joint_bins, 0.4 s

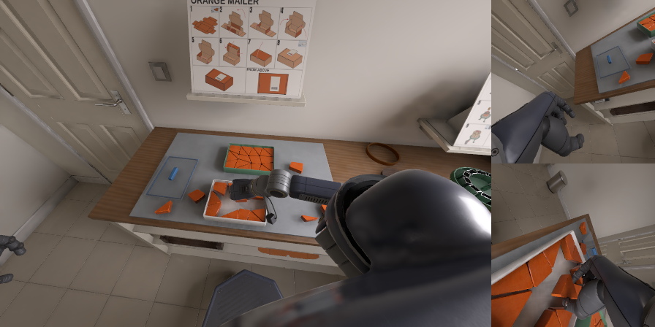R joints 84 57 -119 118 39 -40 -28, 408 -169 66, 42 -17 -89, 37 93 0, 17, tips 15 23 124, 15 66 125, 7 45 63, -10 43 56, -22 42 51. L joints 104 85 -77 117 89 -66 3, 382 380 264, 0 0 -100, -99 17 0, 21, tips 15 -22 124, 15 -72 125, 6 -43 74, -10 -40 66, -21 -39 59. Torso joints 662. Base. Head -27 50. Camera 100 -35 669, 57 -30 -77, -46 -89 0

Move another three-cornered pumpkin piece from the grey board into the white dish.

130 123 120 119 123 137 125 6 128 128 128 128 128 128 128 128 128 128 128 128 128 128 128 128 128 128 128 128 128 128 55 128 128 128 128 128 128 128 128 128 128 128 128 128 128 128 128 128 128 128 128 128
